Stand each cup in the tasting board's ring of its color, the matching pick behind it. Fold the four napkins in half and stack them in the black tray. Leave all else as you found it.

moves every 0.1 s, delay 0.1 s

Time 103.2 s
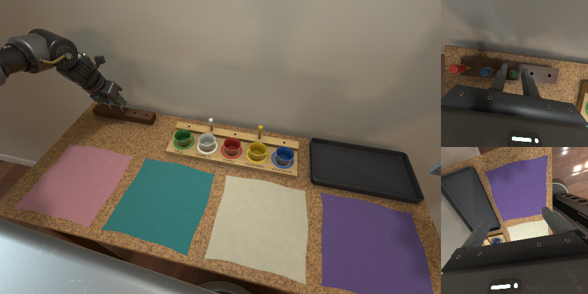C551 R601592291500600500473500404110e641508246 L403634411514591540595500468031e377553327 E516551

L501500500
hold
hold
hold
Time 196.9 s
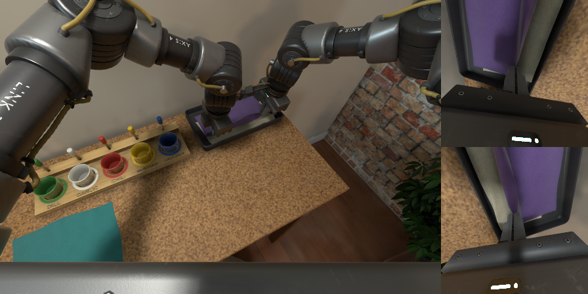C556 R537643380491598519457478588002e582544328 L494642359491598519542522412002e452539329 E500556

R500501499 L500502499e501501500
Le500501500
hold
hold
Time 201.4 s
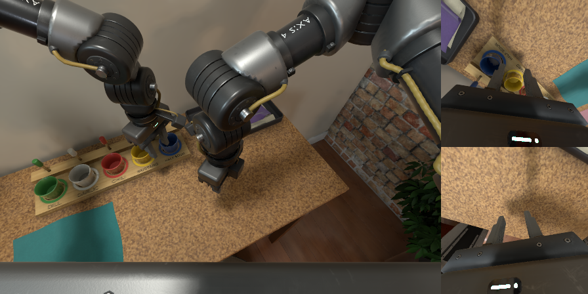C556 R499623305501600500551500586041e549528327 L457623330501600500449500414039e407518322 E500556

B500500502
B500500509
B500500520
B500500531
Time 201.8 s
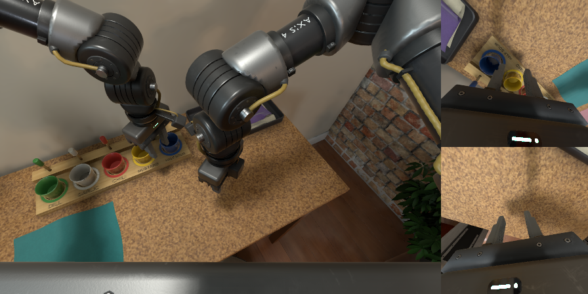C556 R499623305500600500551500586041e549528327 L457623330500600500450500414039e406518322 E500556

L498500499 B500500540
B500500549
R499500499 B500500557
B500500565
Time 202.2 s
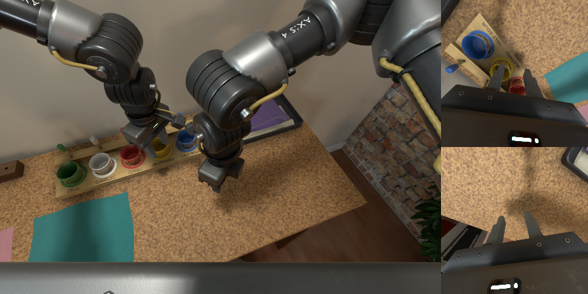C556 R499623305500600500551500586041e547528328 L457623330500600500450500414039e404518320 E500556

L499500499 B500500570
R499500500 B500500573
B500500577
B500500579
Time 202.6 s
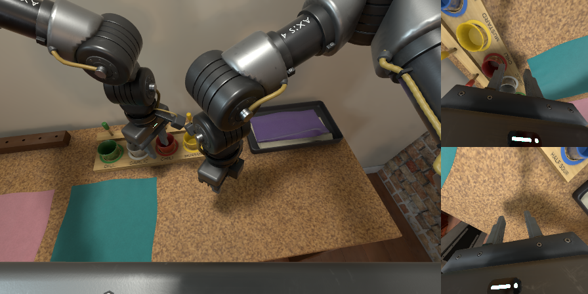C556 R499623305500600500551500586041e549528327 L456623330501600500450500414039e406518322 E500556

B500500579
B500500579
B500500576
B500500573
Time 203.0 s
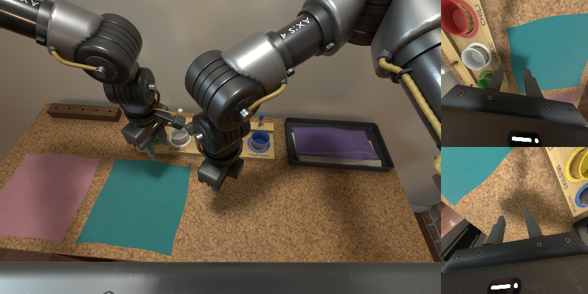C556 R499623305501600500551500586041e549528327 L456623330501600500450500414039e406518322 E500556

B500500568
B500500560
B500500554
B500500545
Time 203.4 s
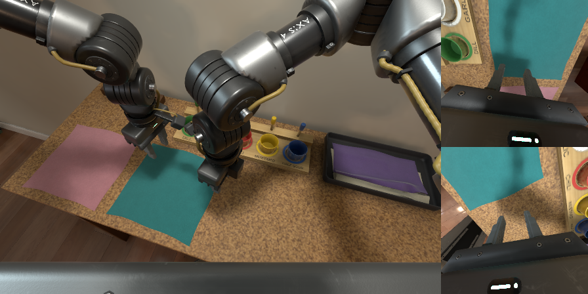C556 R499623305501600500551500586041e549528327 L457623330501600500450500414039e406518322 E500556

B500500536
L501500501 B500500526
L502500501 B500500516
R502500500
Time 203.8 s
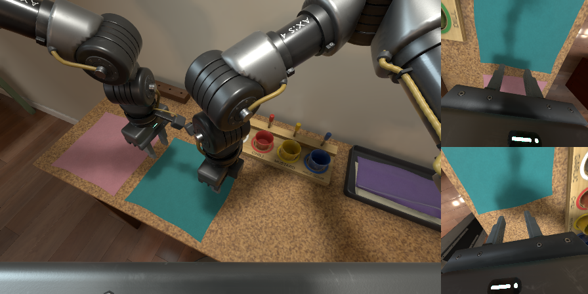C556 R499623305501600500551500586041e549528327 L457623330501600500450500414039e407518322 E500556

hold
hold
hold
hold
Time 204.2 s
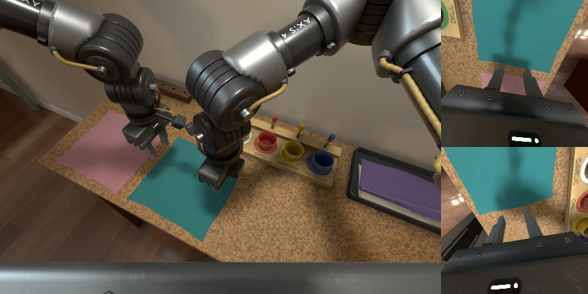C556 R499623305500600500551500586041e549528327 L457623330501600500450500414039e406518322 E500556

R499505500 L499505499
R499511500 L499511499
R498519500500499500500 L497519499500499500500
R496525500 L496525499
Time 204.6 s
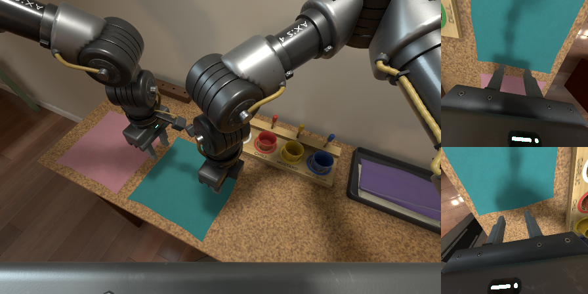C556 R499625305501600500551500586041e549530328 L457625330501600500450500414039e407520323 E500556

R495529499500499500500 L495529498500499500500e497528507
R495529499 L496530498500499500500e496533507
R496528500500499501500 L496529497e495531505
R497526500500498501500 L496526498501499500500
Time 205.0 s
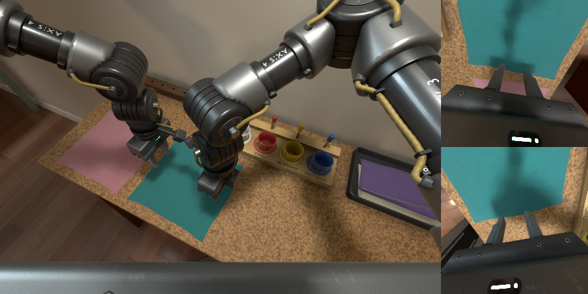C556 R497635305501600500549500587041e545540328 L455635329500600499451500413039e405531325 E500556

R498520500 L498520499
R499514500 L499514499
R500510499 L500510499
R500509499 L500508500
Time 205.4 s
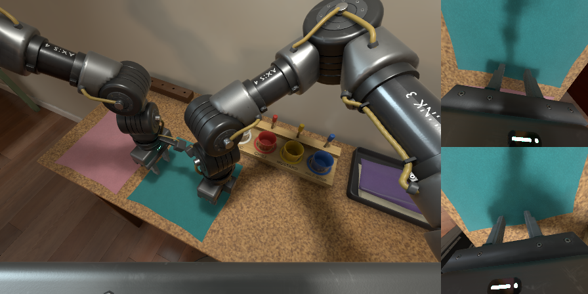C556 R496645305500600500548500588041e544547329 L454645328500600500452500412039e405539326 E500556

R500507500 L500506500
R500504500 L500505500
R500502500
hold
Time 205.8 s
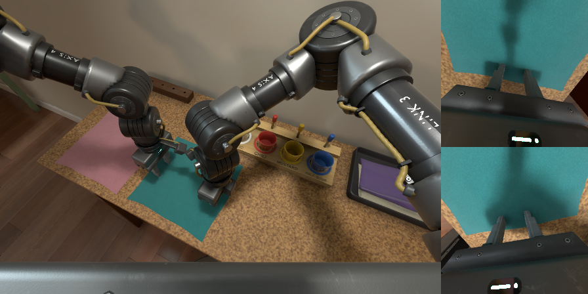C556 R496648305500600500548500588041e544549329 L454648329500600500452500412040e405541327 E500556

hold
R500501500500500500494 L500502500500500500495
hold
L500502500500500500495
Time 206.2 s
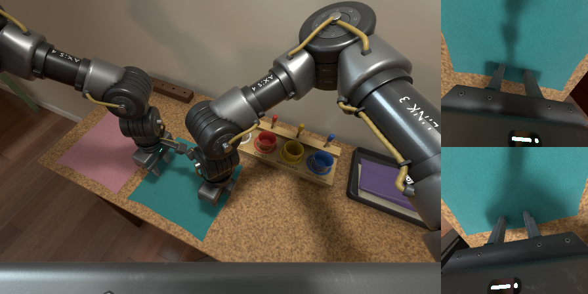C556 R496648305500600500548500588035e544549329 L454648329500600500452500412039e405541327 E500556

L500502500500500500497
hold
hold
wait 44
R501501500500500500493 L500502500500500500495
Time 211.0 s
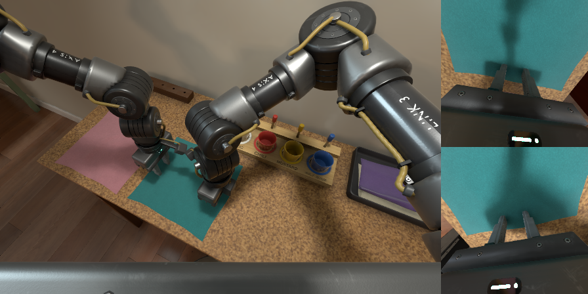C556 R496648305500600500548500588035e544549329 L454648329500600500452500412033e405541327 E500556

hold
L500502500500500500495
R500501500500500500497 L500502500500500500497
hold
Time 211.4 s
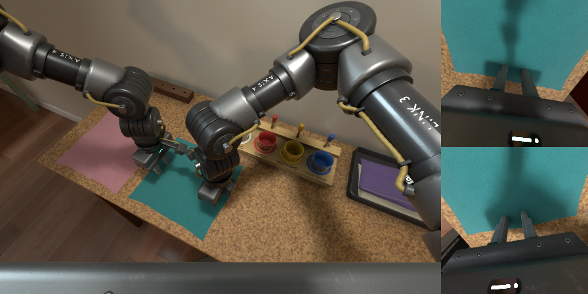C556 R496648305500600500548500588025e544549329 L454648329500600500452500412028e405541327 E500556

hold
hold
hold
R500501500500500500495 L500502500499500500495
hold
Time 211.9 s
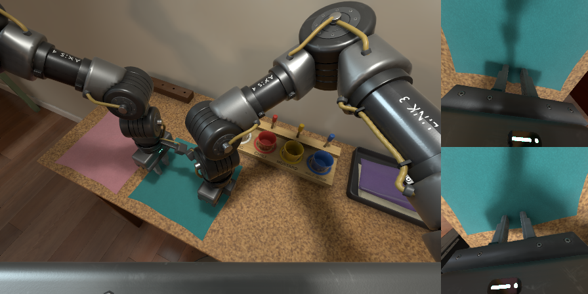C556 R496648305500600500548500588025e544549329 L454648329500600501452500412026e405541327 E500556

L500502500500500500497
hold
hold
hold
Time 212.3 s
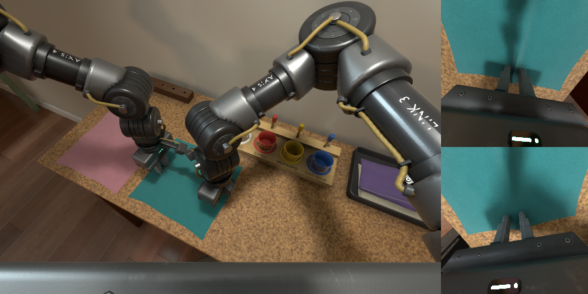C556 R496648305500600500548500588021e544549329 L454648329500600500452500412018e405541327 E500556

R501501501500501500493 L500502500500500500495
hold
hold
R500501500
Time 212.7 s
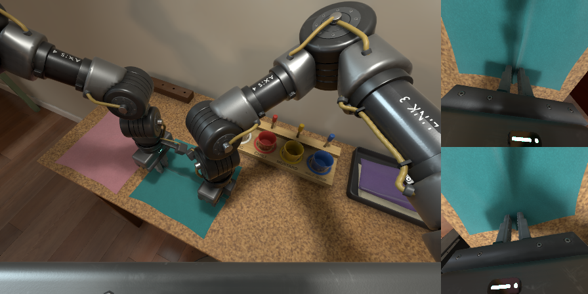C556 R496648305500600500548500588014e544549329 L454648329500600501452500412014e406541327 E500556

R500501500500500499495 L500502500499500500494
hold
R501501500500500500497 L499502500
hold
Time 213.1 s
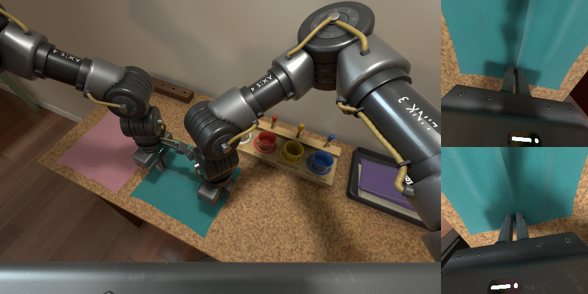C556 R496648305500600500548500588006e543549329 L454648329500600500452500412006e406541327 E500556

L499502500500500500495
hold
hold
R501501500500500499490
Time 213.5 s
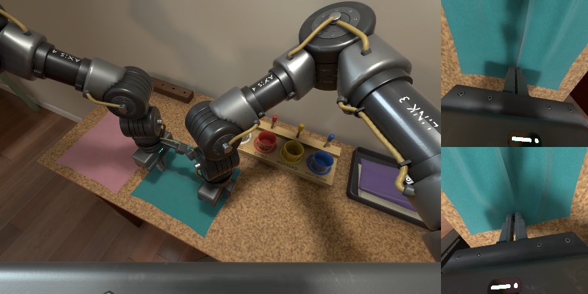C556 R496648305500600500548500588006e544549329 L454648329500600500452500413002e405541327 E500556

hold
hold
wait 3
R501501499499500500500 L499501500
R501500499 L499500500
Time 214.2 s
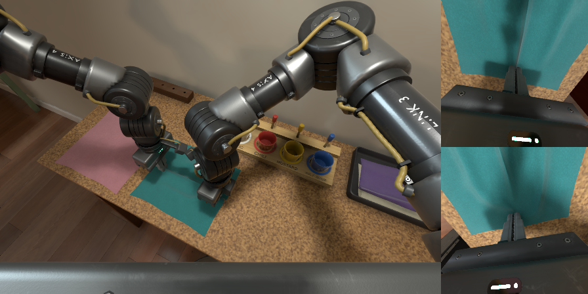C556 R496648305500600501548499588002e543549329 L454648329500600500452500413002e405541327 E500556

R501498499 L499499500
R501495499 L499495500
R501492499 L499492500
R501489500 L499489500
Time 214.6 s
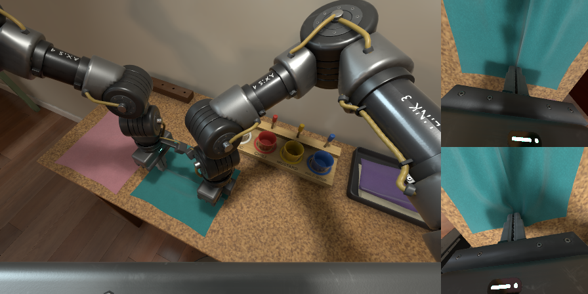C556 R496646305500600500548500588002e544549329 L454646328500600500451500413002e405540327 E500556

R501487500 L499487500
R501486500e498485498 L499485500
R501485499 L500484501
R501483499 L499482500
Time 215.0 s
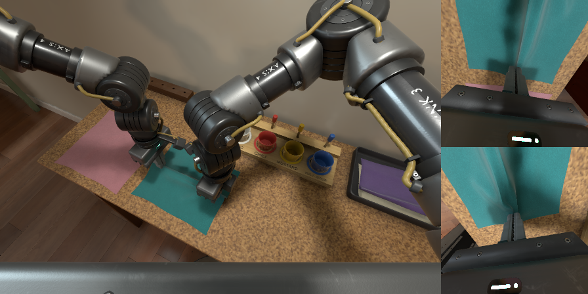C556 R496641305500600500548500587002e544544329 L454641328500600500452500413002e404536326 E500556

R501480499 L499479500
R501479499 L499478500e500481496
R501478500 L500477501e498478495
R501479500 L500478501
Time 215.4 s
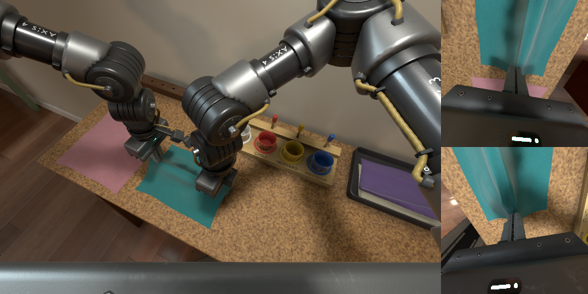C556 R496633305499600500548500588002e545538328 L454633328500600500452500413002e403531325 E500556

R501479500 L499478500
R500478500 L499477500
R501478500 L499477500
R501478499 L499477500
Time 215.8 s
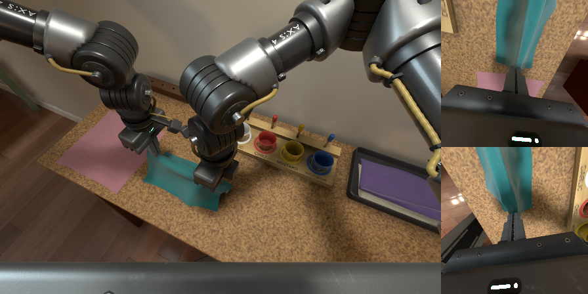C556 R496624305499600500548500587002e547530327 L454624328500600500451500413002e402523322 E500556

R501479499 L500477500
R501479499 L500478500
R502480500 L500479500500499500500
R507483503500497499500 L503483498500497500500
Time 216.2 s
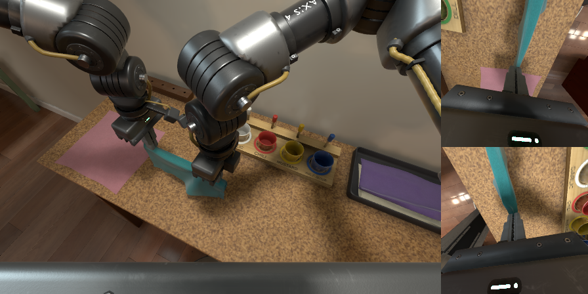C556 R496615305499600500548500588002e548524326 L454616328500600500452500413002e401517320 E500556

R514488505500493499500 L507487495500493500500
R519492506500490500500 L511491493500491501500e512489500
R523494507500489500500 L514493492500489501500
R524495508499489499500 L516494491500488501500
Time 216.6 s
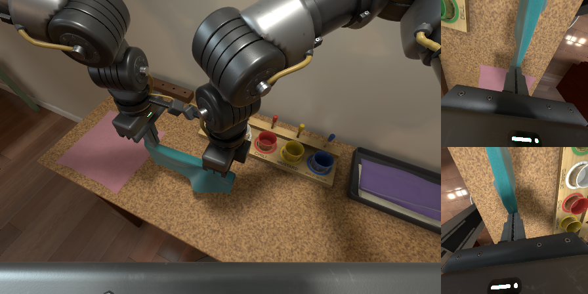C556 R502611307499600500539500592002e555519325 L458611326500600500460500408002e403513319 E500556

R524495509499488499500 L516494490500488500500
R522495509500488499500e525492498 L515494490500488500500
R522495509500488500500 L515494490500488500500
R522495509500488499500 L516495489500488501500
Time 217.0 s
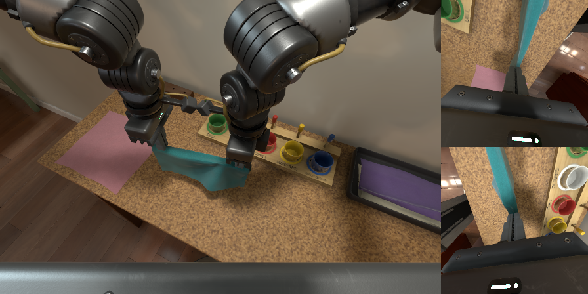C556 R511609310500600500524500597002e565517325 L464609322501600500476500403002e408511319 E500556

R522495509500488499500 L518495489500488501500
R522496509500489499500 L518494490500488501500
R520496509500489500500 L516494490500489500500
R515496507500491500500 L512496492500491500500
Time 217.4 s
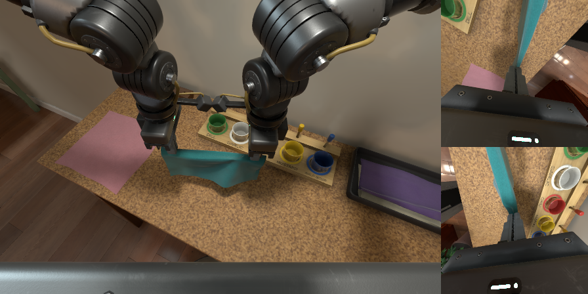C556 R519607314500600500508500600002e574516323 L471607318500600500492500400002e416509320 E500556

R509497505500494499500 L508498494500494500500
R505499502
L500499499
hold
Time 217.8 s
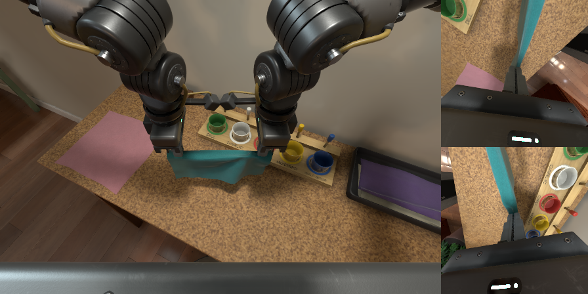C556 R522606316500600499501501600002e579515322 L474606316501600500499500400002e419508321 E500556

hold
hold
hold
R500500500
hold
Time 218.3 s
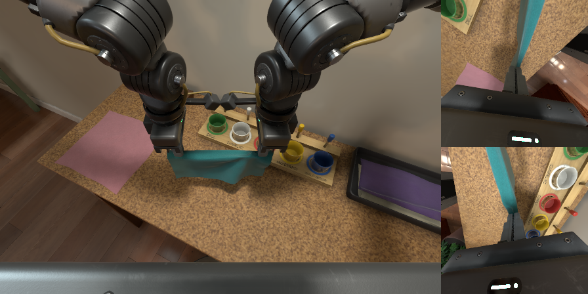C556 R523606316500600500501500600002e579515322 L474606316501600500499500400002e419508321 E500556

B500500496
B500500487
B500500476
R502500500 B500500466
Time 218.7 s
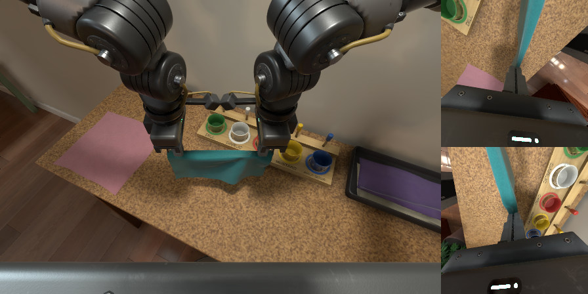C556 R523606316500600499501501600002e580515322 L474606316501600500499500400002e420508321 E500556

L501499500 B500500456
R502500500 B500500448
B500500441
L500500499 B500500434
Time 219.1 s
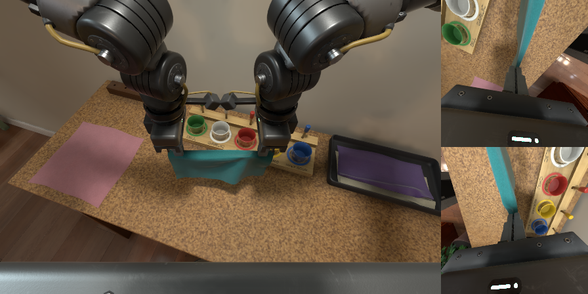C556 R523606316500600499501501600002e579515322 L474606316501600500499500400002e419508320 E500556

B500500428
R502500499 B500500425
B500500422
B500500421
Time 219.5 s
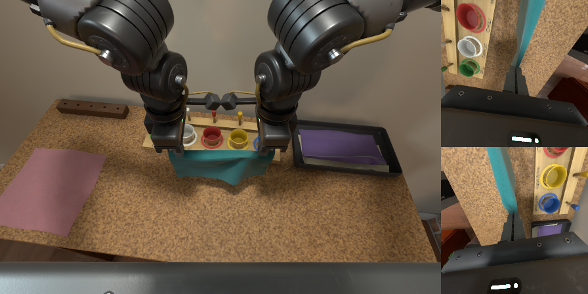C556 R523606316500600499500501600002e580515322 L475606316501600500499500400002e420508320 E500556

B500500421
B500500423
B500500425
B500500428
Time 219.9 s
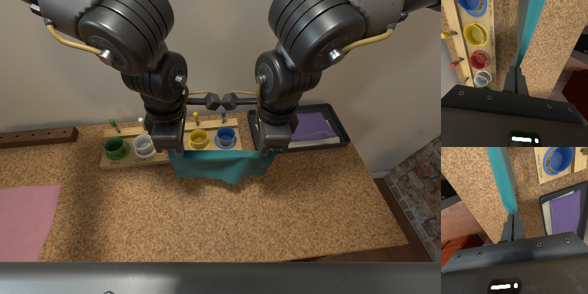C556 R523606316500600499500501600002e580515322 L475606316501600500499500400002e420508321 E500556

B500500434
B500500441
B500500448
B500500457
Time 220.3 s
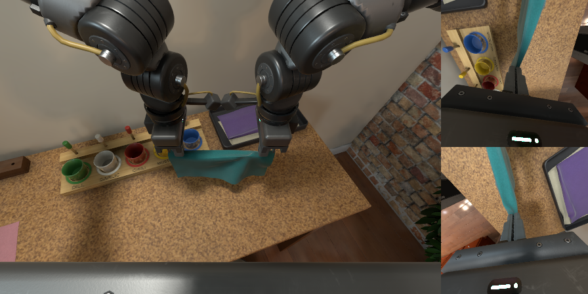C556 R523606316500600500500500600002e579515322 L475606316501600500499500400002e419508321 E500556

B500500466
R499500501 B500500476
L497500500 B500500486
hold
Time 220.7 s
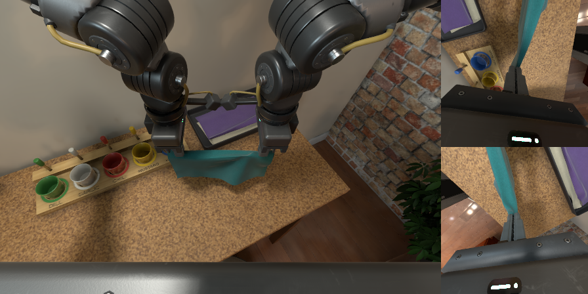C556 R523606316500600500500500600002e580515322 L475606316501600500499500400002e420508321 E500556

hold
hold
hold
hold
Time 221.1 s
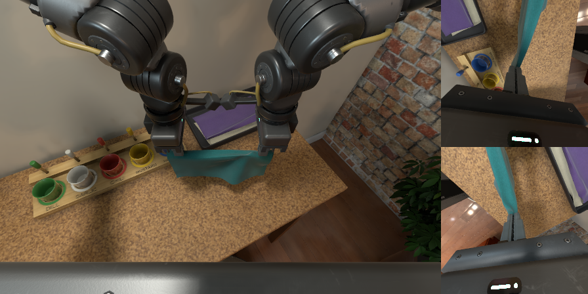C556 R523606316500600500500500600002e580515322 L475606316501600500499500400002e420508321 E500556

R500500500500500500500 L500500500500500500500
R500500500 L500500500
hold
hold
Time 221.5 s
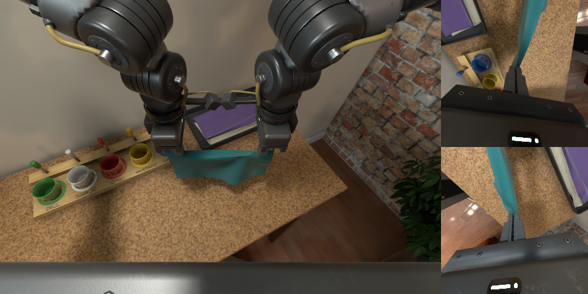C556 R523606316500600499500501600002e580515322 L475606316501600500499500400002e419508321 E500556

hold
hold
hold
hold
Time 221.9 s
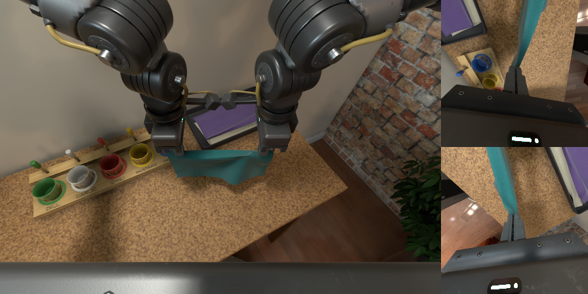C556 R523606316500600499500501600002e580515322 L475606316501600500499500400002e419508321 E500556

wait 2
R501500502501500500500 L500499501
R502500505e500493497 L501499503501499501500
R505500512502498500500e502488494 L504498507502497501500
R508499520503495500500e507491495 L507498511503495501500
R511498528504493500500e511496496 L511498516503493501500
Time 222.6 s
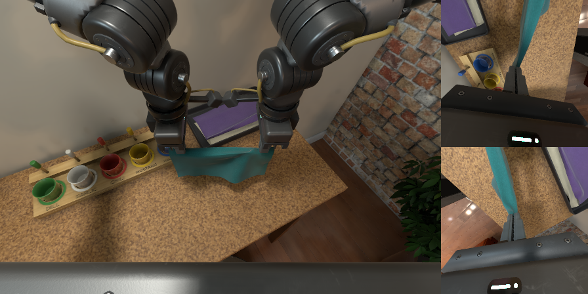C556 R524606319500600501498499600002e580513321 L476606318500600502502502400002e421508321 E500556

R514498533504493500500 L513498519504492501500
R514499535505492500500 L514499520504492501500
R514499535505492500500 L513498520505491500500
R513498535505492500500 L513498520505491501500
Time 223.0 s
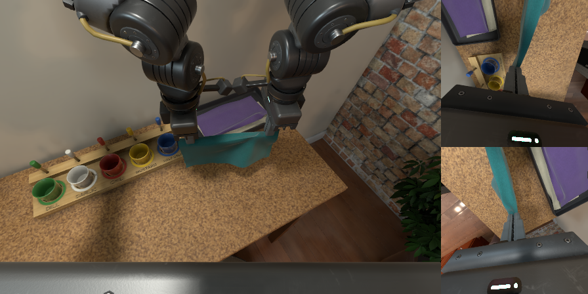C556 R529605332498600506487493599002e585512320 L481605326499600506513507401002e426508321 E500556

R513498535505492500500 L513498520505491501500
R513498535505491500500 L514498520504492501500
R513498535505492501500e509500497 L514498520504491501500
R513498536505492501500 L514498520504491502500
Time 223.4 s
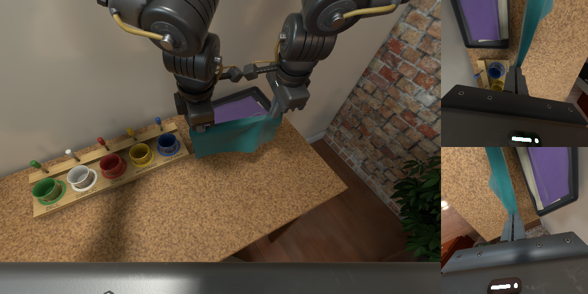C556 R534604345496599512475488596002e590514319 L487604334497599512524512404002e433508322 E500556

R513498536505492501500 L514498520504491502500
R511498535505492501500e508509501 L513498520505492502500
R509499535505493501500 L510499521505492502500
R504499534505495501500 L505500523505494502500
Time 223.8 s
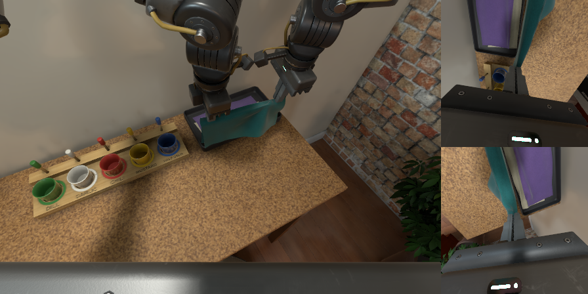C556 R538604359492598517465482592002e593516319 L493604342494598518535519408002e441509322 E500556

R499500533506496501500 L499500525504496502500e512501499
R493500532506498501500 L493500526505497502500e507500499
R491500531506499502500 L489500527505498503500e504501500
R490500531506499502500 L488501527505498503500e502503501
